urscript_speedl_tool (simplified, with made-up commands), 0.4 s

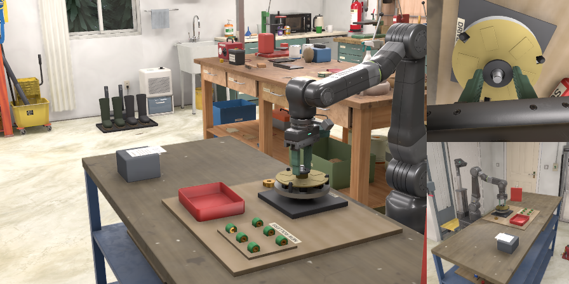R 236 508 1483, 0 100 0, -68 0 -73, 45. Base. Camera 1705, -1 27 96, 100 3 0

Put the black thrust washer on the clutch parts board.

speedl(in_tool([-0.006, -0.002, -0.053, 0.01, 0.00, 0.01]), a=5)
rq_move(175)
set_base([0.000, 0.000, 0.000])
